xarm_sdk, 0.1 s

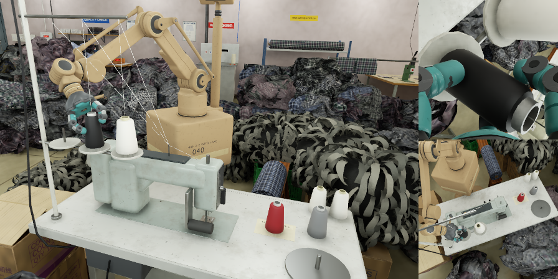R 315 -590 1167, 64 21 -74, 73 -45 51, 55, tips 0 -37 119, 33 19 119, -34 20 119. Camera 1302 -861 1458, -75 58 -33, 60 80 3
arm.set_servo_cartesian([315.3, -590.0, 1167.2, 145.5, -26.6, 75.3])
arm.set_gripper_position(354)
arm.move_thumb(0.0, -36.8, 118.8)
arm.move_index(33.2, 19.1, 119.2)
arm.move_middle(-33.8, 19.5, 119.3)

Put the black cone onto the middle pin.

arm.set_servo_cartesian([315.1, -590.5, 1171.7, 145.5, -26.6, 75.3])
arm.set_gripper_position(362)
arm.move_thumb(0.0, -36.9, 118.6)
arm.move_index(34.0, 20.0, 119.2)
arm.move_middle(-34.6, 19.4, 119.3)
